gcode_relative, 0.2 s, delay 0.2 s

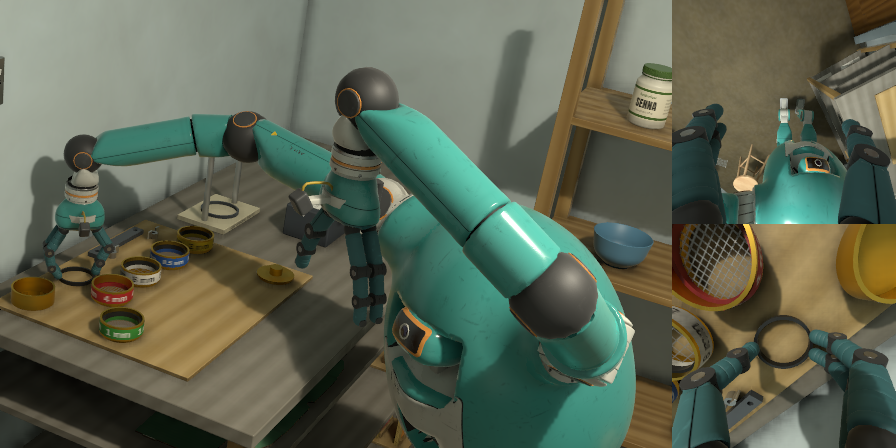R 422 -691 829, -1 -1 -100, 98 -20 0, 55, tips 0 -36 145, 12 36 147, -12 36 147. L 423 121 1205, 0 0 -100, 0 -100 0, 126, tips 0 75 145, 12 -74 147, -12 -74 147. Base. Camera 1132 1057 1774, -55 -74 -39, -83 54 15

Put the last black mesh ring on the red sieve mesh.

T1 G91 G1 X0.1 Y0.0 Z2.9 A0.0 B0.0 C0.0 S32.6
T1 M100 (thumb) 0.0 3.3 0.2
T1 M100 (index) 0.0 -2.8 -0.8
T1 M100 (middle) 0.0 -2.8 -0.8
